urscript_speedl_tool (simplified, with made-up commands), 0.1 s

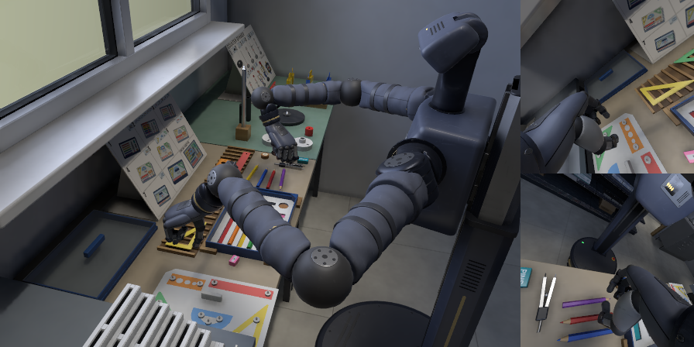R 99 736 1291, -7 100 6, 74 9 -67, 8, tips 17 31 107, 18 64 108, 6 44 74, -10 40 66, -22 39 60. L -154 686 812, 0 100 0, 97 0 -23, 21, tips 15 -22 124, 15 -72 126, 7 -44 74, -10 -40 66, -21 -39 59. Base. Camera 816, 2 52 85, 100 -3 0

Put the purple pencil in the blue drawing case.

right: speedl(in_tool([-0.001, 0.009, 0.090, 0.11, -0.13, -1.22]), a=5)
right: rq_move(233)
right: set_thumb([0.000, 0.000, 0.000])
right: set_index([0.000, 0.000, 0.000])
right: set_middle([0.000, 0.000, 0.000])
right: set_ring([0.000, 0.000, 0.000])
right: set_little([0.000, 0.000, 0.000])
left: speedl(in_tool([0.000, 0.000, 0.000, 0.00, 0.00, 0.00]), a=5)
left: rq_move(193)
left: set_thumb([0.000, -0.021, -0.005])
left: set_index([0.000, 0.025, 0.000])
left: set_middle([0.000, 0.000, 0.000])
left: set_ring([0.000, 0.000, 0.000])
left: set_little([0.000, 0.000, 0.000])
set_base([0.000, 0.000, 0.00])
